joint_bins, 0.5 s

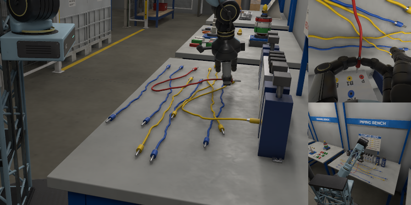R joints 37 45 34 103 -16 30 -77, 758 -68 906, 17 24 -96, 19 94 27, 7, tips 0 -18 158, 30 95 177, 0 12 159, -30 95 176. Torso joints 522. Base. Camera 368 -1426 1293, 9 94 -33, 100 -8 4

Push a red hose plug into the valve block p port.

108 147 119 99 128 134 132 0 128 128 128 128 128 128 128 128 128 128 128 128 128 128 128 128
